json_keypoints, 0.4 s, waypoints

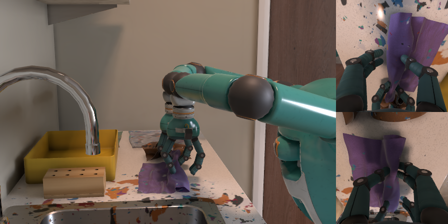R 483 -59 32, -1 0 -100, -100 -1 1, 10, tips 0 -13 144, 12 14 145, -12 14 146. L 476 53 41, 1 -1 -100, 100 -1 1, 38, tips 0 28 146, 12 -27 147, -12 -27 147. Base. Camera 637 1159 412, -11 -98 -18, -99 11 -1
{"right": {"points": [484.3, -59.9, 152.2, 498.3, -59.3, 32.1, 468.7, -59.5, 32.3], "thumb": [0.0, -12.7, 143.9], "index": [11.5, 14.2, 145.4], "middle": [-11.5, 13.8, 145.5]}, "left": {"points": [475.3, 53.9, 161.1, 505.3, 53.0, 41.3, 446.9, 53.4, 40.9], "thumb": [0.0, 28.5, 145.8], "index": [11.5, -26.9, 146.6], "middle": [-11.5, -27.3, 146.8]}, "base": [0.0, 0.0, 0.000]}

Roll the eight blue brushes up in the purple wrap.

{"right": {"points": [484.7, -59.4, 140.5, 493.6, -59.1, 20.4, 473.6, -59.2, 20.6], "thumb": [0.0, -9.0, 141.7], "index": [11.5, 11.2, 143.8], "middle": [-11.5, 11.2, 144.2]}, "left": {"points": [475.2, 53.9, 162.2, 514.8, 53.0, 42.5, 437.2, 53.4, 42.0], "thumb": [0.0, 40.6, 145.3], "index": [11.5, -38.7, 146.5], "middle": [-11.5, -38.2, 146.8]}, "base": [-0.1, 0.2, 0.000]}
